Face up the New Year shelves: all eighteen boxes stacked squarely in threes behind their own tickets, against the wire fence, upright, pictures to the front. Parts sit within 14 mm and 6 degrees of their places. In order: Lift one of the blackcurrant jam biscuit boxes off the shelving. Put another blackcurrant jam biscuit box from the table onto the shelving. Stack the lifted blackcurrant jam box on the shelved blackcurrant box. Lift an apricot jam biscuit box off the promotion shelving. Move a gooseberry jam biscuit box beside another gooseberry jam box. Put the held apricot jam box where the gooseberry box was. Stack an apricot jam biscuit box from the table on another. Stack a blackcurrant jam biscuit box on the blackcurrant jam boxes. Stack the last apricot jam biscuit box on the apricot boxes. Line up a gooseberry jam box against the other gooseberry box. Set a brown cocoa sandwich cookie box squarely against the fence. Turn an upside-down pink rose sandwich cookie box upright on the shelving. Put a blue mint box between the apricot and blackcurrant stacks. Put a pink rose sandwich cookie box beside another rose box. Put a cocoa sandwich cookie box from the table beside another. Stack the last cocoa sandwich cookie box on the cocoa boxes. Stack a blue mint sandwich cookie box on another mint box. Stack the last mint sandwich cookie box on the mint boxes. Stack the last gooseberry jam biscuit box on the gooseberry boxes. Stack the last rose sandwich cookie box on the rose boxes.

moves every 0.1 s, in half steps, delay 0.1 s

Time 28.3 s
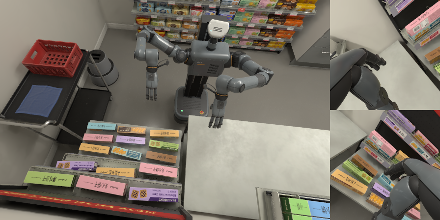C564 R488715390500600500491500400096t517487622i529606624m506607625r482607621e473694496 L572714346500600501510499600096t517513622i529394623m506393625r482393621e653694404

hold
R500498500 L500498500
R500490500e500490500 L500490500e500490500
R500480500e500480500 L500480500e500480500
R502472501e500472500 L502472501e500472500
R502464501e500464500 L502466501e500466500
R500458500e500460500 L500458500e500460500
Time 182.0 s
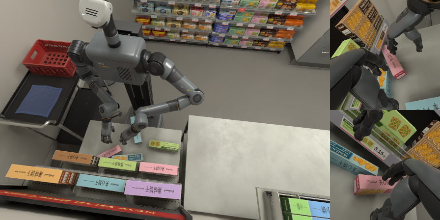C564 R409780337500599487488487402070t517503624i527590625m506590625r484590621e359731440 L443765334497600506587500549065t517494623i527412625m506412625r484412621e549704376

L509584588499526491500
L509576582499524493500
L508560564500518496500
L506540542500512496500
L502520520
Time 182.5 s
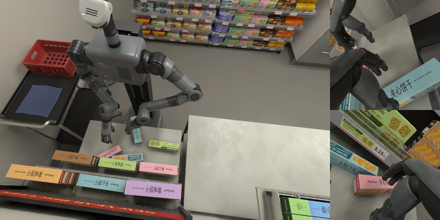C564 R409780337500599487488487402070t517503624i527590625m506590625r484590621e359731440 L446786356505600504596494528065t517494623i527412625m506412625r484412621e549709384

hold
hold
L500498500500502500500
hold
L500500500
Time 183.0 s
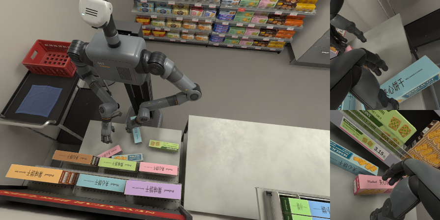C564 R409780337500599487488487402070t517503624i527590625m506590625r484590621e359731440 L446789359506600504597493525065t517494623i527412625m506412625r484412621e548710385

L500504500
L496520498
L494538498
L497546497499500502500
L498548499t500496500i500503500m500503500r500503500
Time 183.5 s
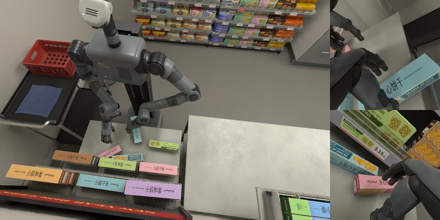C564 R409780337500599487488487402070t517503624i527590625m506590625r484590621e359731440 L446793358506600504597493525065t517494623i527412625m506412625r484412621e547712385

L500544500t500490500i499509500m500508500r501508500
L500536500t500487500i499512500m500512500r501512500
L500520500t500488500i499512500m500512500r501512500
L500506500t500499500i500501500m500499500r500504500
Lt501493500i500501500m500498500
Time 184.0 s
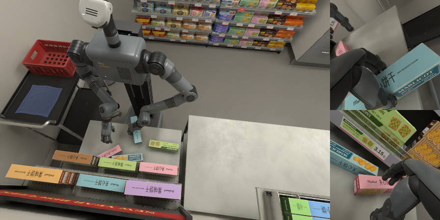C564 R409780337500599487488487402070t517503624i527590625m506590625r484590621e359731440 L445803358505600504597494525048t516486624i526422625m506422625r485422621e543716387

Lt501486498i500503499m500499499r500501500
L502502501t501484498i500506499m500502499
Lt501483497i499509499m500506499
Li499510499r500503499
L500498500
L500482500
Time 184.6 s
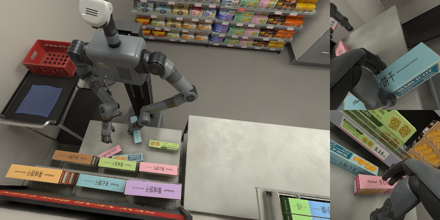C564 R409780337500599487488487402070t517503624i527590625m506590625r484590621e359731440 L446803358505600503597494525046t516484623i526422625m506421624r485422621e543716387

L500460500498498499500
R500500500 L499438497
L499422491501496498500
L504416460506482496500e515470469
L507418427513466495500
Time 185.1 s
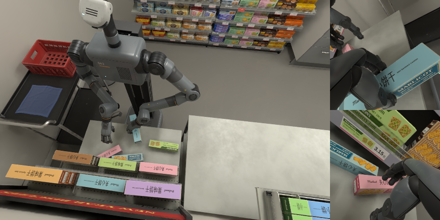C564 R409780337500599487488487402070t517503624i527590625m506590625r484590621e359731440 L446791357506600503596493527045t517484623i526422625m506421624r485422621e547712386

L507420405514462493500
L504424402514464493500
L503424404512464492500
L500418407509464493500
L497410414505464493500
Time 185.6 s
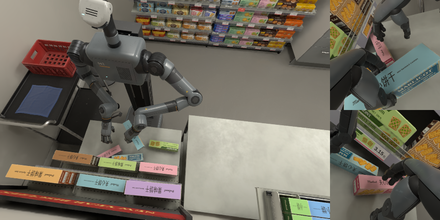C564 R409780337500599487488487402070t517503624i527590625m506590625r484590621e359731440 L447770335509598518582483554045t517484623i526422625m506421624r485422621e546706373

L495404424502466494500
L493396430500466496500
R502500496502502501500t500497500i500504500m500504500r500504500 L492392436495466496500
R514498486508504506500t500491500i501509500m500510500r499509500 L492390442490468498500
R532496470514504512500t500487498i501514499m500515499r499514500 L491388449487468499500
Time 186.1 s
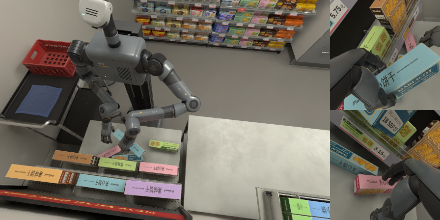C564 R409780336499599487488487402071t517503624i528590625m506590625r483591621e360732440 L446744315507597522560478577045t517484623i526422625m506421624r485422621e541702360

R556496450524504521500t500489498 L494388452484468502500e479470457
R579498435529504523500e584522362 L496386453480468502500
R596508436522500520500m500502500e561502350 L497384455477470503500
R599524446508494516500t500499500e546488374 L496382462476470505500
R593542465491488507500e536490428 L495386470474470506500
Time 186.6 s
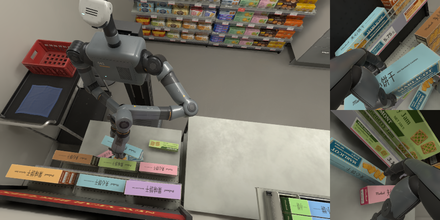C564 R426780324483598507486504401096t517489622i529604624m506605624r482605621e376737411 L444713301500600508534493594045t517484623i526422625m506421624r485422621e535694348

R593554480473480497500e528494468 L497390477474472506500
R587562495463476491500e514498493 L498416484479478504500
R579564503460476487500 L498444488486486503500
R560556506466480488500 L499474493493492501500
R541538506476486490500
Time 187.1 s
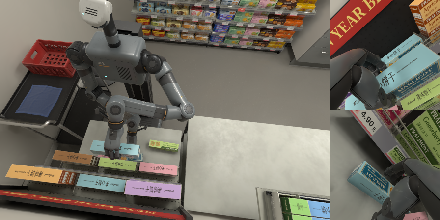C564 R449794318483597481501481402096t517489622i529604624m506605624r482605621e383735400 L444689294496599487512513598045t517484623i526422625m506422624r485422621e529687340

R520518504488492493500
R505506504
hold
hold
hold
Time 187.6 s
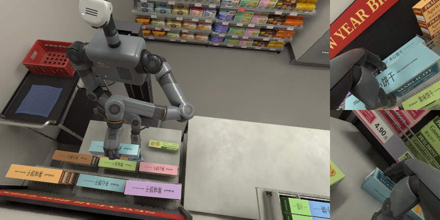C564 R455799318489595469507470405096t517489622i529604624m506605624r482605621e384735400 L444688294496599487511514598045t517484623i526422625m506422624r485422621e528686340

hold
hold
hold
L500498500
R500500500
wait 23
R502502484 L488498482503502499500
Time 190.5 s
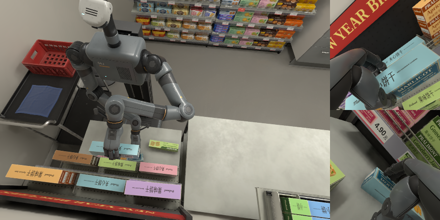C564 R455799318489595470507470405096t517489622i529604624m506605624r482605621e384735400 L444688294496599487511514598045t517484623i526422625m506422624r485422621e528686340

R504504469500502500500 L472498458504502500500
R505508463 L455500427507502499500
R505512467500502500500 L444500405510502498500
R502514479e514490478 L446498391512502498500
R500514494e501492481 L458498393510500498500
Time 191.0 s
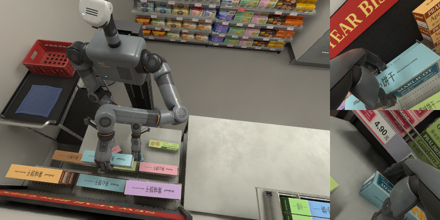C564 R456801311488595470506470405096t517489622i529604624m506605624r482605621e389733396 L435688280497600492513508599045t517484623i526422625m506422624r485422621e518683333

R499512508e491498490 L475496416505500498500
R496508520500496500500e483502499 L487496443503500497500
R494504530500492500500e472504510 L496496472
R494502536500490500500 L499498493
R491502537500488500500 L500498500499500502500
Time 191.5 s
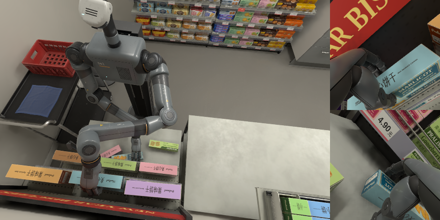C564 R455803313489595469508470405096t517489622i529605624m506605624r482605621e386732394 L428688260500600499513501599045t517484623i526422625m506422624r485422621e504676328

R491502537500488500500 L502498501
R492502534500488500500
R494500526500490500500
R496494509
R500484496 Lt502484498i500509499r499502500
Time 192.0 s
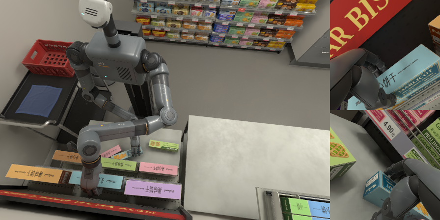C564 R453804322492594468518470406096t517489622i529604624m506605624r482605621e377734399 L428688260499600499513501599045t517484623i526422625m506422624r485422621e505677328

R501474492
R502468496500498500500t500507501i499494501m500497500r500497500
R497460503502496505500t500513501i499489501m500491500r501491500
R488458502504490510500t500515501i499486500m500488500r501488500e473494491
R478466486509480521500t500507500i499490500m500488500r501488500e466486473
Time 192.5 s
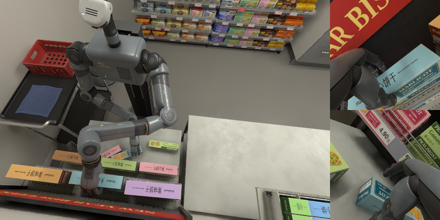C564 R453797322492595469520471407089t517495623i528598625m506602624r483601621e374734399 L428688260499600499513501599045t517484624i526422625m506422624r485422621e505677328

R465482470512472529500t500505500i500496500m500495500r500495500
R468490467511476526500i500498500m500495500r500495500
R478492476508482518500t500506500i500498500m500500501
R488494488t500509500i500496500m500499500
R496496498501498503500t500501500i500499500m500499500
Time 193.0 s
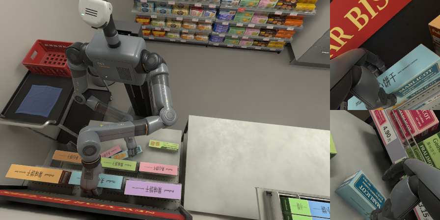C564 R445792316478594474543485411067t517506624i527588625m506590625r484589621e367729391 L428688260499600499513501599045t517484624i526422625m506422624r485422621e505677328

R499500502t500497500i500501500m500497500
hold
R498502499i500501500 L498502499
R487506501499506497500 L499508493502504501500
R474514500499514497500 L500514489504506502500
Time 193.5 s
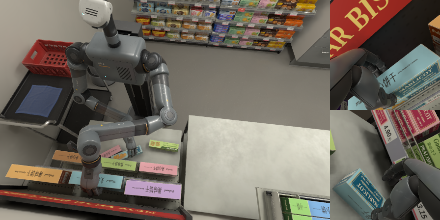C564 R445791316477594474544486411066t517506624i527588625m506588625r484588621e366729390 L428688260499600499513501599045t517484624i526422625m506422624r485422621e505677328

R474526494499514497500 L500518489506506502500
R482536486501508498500 L500520489506504502500
R490542487512504498500 L499518491504502502500
R498538488521502496500t500503500i500497500m500497500r500497500 L500516496503502499500t501488498i500507499m500503499r499501500
R500528494523500497500t500508500i499492500m500492500r501492500 L500506500t500496500i500502500m500501500
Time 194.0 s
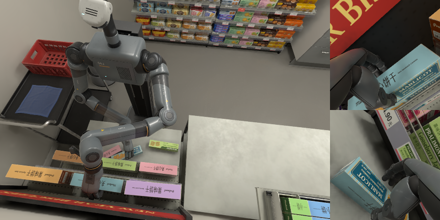C564 R440799314477595479536488407066t517506624i527588625m506588625r484588621e368730392 L428693257498600503517497598045t517484624i526422625m506422624r485422621e504678328

R500520496519500497500t500512500i499488500m500488500r501488500e508492482 L501498503t500501500i500499500m500499500r500499500
R502510496t500511500i499488500m500488500r501488500 L500496504t500501500i500499500r500498500
R502504496t500499500i500499500m500499500r501494500 L500494506t500501500i500498500m500498500r500498500
Rt500506499i500500499m500501499r500499500 L500488506490500502500t500501500i500498500m500497500r500497500
Rt501513498i500498499m500500499r500499500 L501480509477500503500t500506500i501494500m500494500r500494500
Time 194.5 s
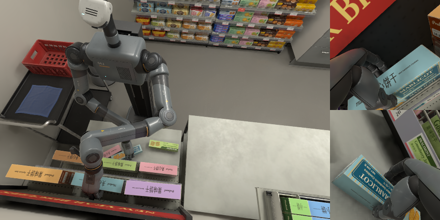C564 R440804313479597491536499407049t517512624i526577625m506578625r485578621e370729388 L428693258498600504518497598050t517486624i527420625m506420625r484420621e504678328

R500500500500500500500t501516498i500494499m500497499r500497499 L503468523469500502500t500509500i501492500m500492500r499492500
Rr500497499 L503462545465504501500t500503500i500498500m500499500r500498500
Rt501515498i499490499m500493499 L500474572476516486500t500505500i500496500m500496500r500496500e541496511
R502498501 L497496594490530468500t500507500i501494500m500494500r499493500
R511490505499500502500t500515498 L491522600498534458500t500507500m500493500
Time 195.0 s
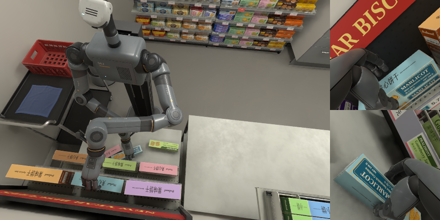C564 R440804312479597492536500407046t517515623i526577624m506578624r485579621e370729388 L429686267500598479523521595062t517493624i527414625m506414625r484414621e513680331

R525478508498500504500 L487550599503534458500
R536466513498500504500m500495499 L487572592505534457500
R541458517498500506500 L491584583507532457500
R538450524498500506500 L493588575505530461500
R534444532498498506500 L491592572506528464500e489512500
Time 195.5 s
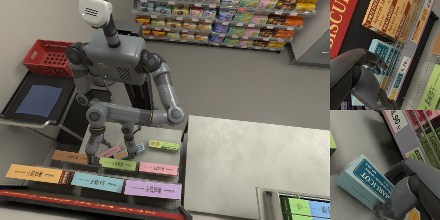C564 R447798315476597490536499407046t517515623i526576624m506577625r485578621e374729388 L427700292529592474557505582076t517500624i528407625m506407625r483407621e515681331

R523442542496496509500 L490596572507528462500
R514444549493492517500e495500502 L490598570505528463500
R510456543488482528500e500494489 L493598569506526464500
R511466531483474541500 L497600568506526464500
R511472520481472546500 L502594562505524467500
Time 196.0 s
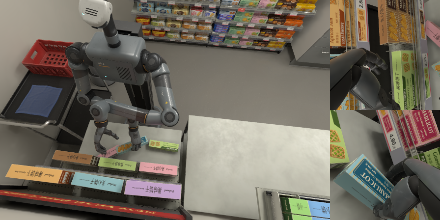C564 R452783326465592482543499410046t517515623i526576624m506577625r485578621e374729388 L426725311552579467574479564076t517500624i528407625m506407625r483407621e509686331

R509474515481472546500 L507588557504522469500
R507474509479472545500 L507568544504518476500
R500474504479472545500 L507546531502512484500
R493474501479472545500 L505522515
R486472498479470545500e492478466
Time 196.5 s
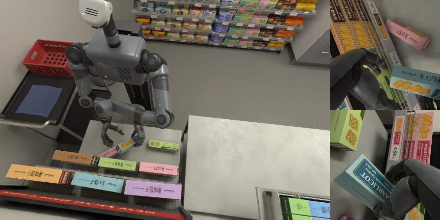C564 R453775328440565454564505424046t517515623i526576624m506577625r485578621e379726382 L428745324563565458576458550076t517500624i528407625m506407625r483407621e503692332

R474470496478472543500e478474465 L500498500502500501500
R464468494477476540500 L498498499
R463472495480482533500
R470480498486488522500
R485490500494494510500
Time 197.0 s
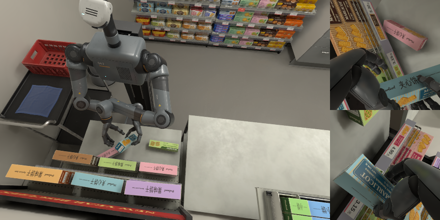C564 R446766326436528429577518438046t517515623i526576624m506577625r485578621e373720374 L428746324563565459576457549076t517500624i528407625m506407625r483407621e503692333

hold
hold
hold
L511510494497498503500e513494499
L523520486495498507500
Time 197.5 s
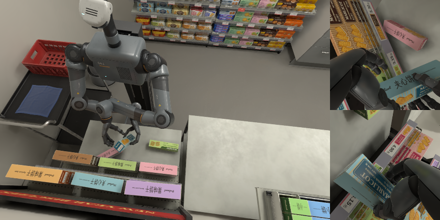C564 R444765326437523426577520440046t517515623i526576624m506577625r485578621e371719373 L428746324563566459576457549076t517500624i528407625m506407625r483407621e503692333

L527524481
L529526482498500504500t500498500i500502500m500503500r500503500
L526526485t500493500i499508500m500508500r501508500
L519522486t500489500i499512500m500512500r501512500
L510512491t500489500i499511500m500512500r501512500
